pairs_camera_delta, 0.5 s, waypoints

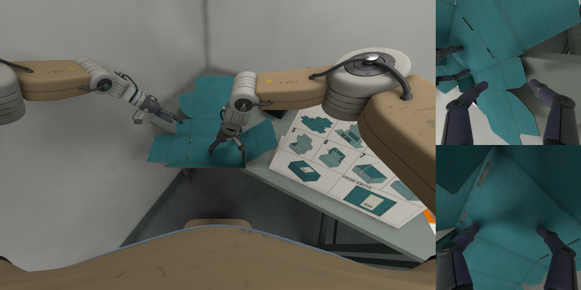R 21 -1 622, -14 39 91, -83 46 -32, 103, tips 0 -60 146, 0 59 146. L -189 -105 632, 61 39 69, -69 -16 70, 73, tips 0 45 146, 0 -44 147. Base. Head 0 55. Camera 528, 0 -57 -82

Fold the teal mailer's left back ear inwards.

R: position x=+0 y=+6 z=+8 rotation rx=-0.1 ry=+0.3 rz=-0.2 grip=+1 thumb thumb_x=+0 thumb_y=+1 thumb_z=+1 index index_x=+0 index_y=+1 index_z=+1 | L: position x=+21 y=+16 z=+19 rotation rx=+0.9 ry=+13.1 rz=-5.8 grip=-1 thumb thumb_x=+0 thumb_y=+0 thumb_z=+0 index index_x=+0 index_y=+0 index_z=+0 | base forward=+0 left=+0 turn_left=+0.0
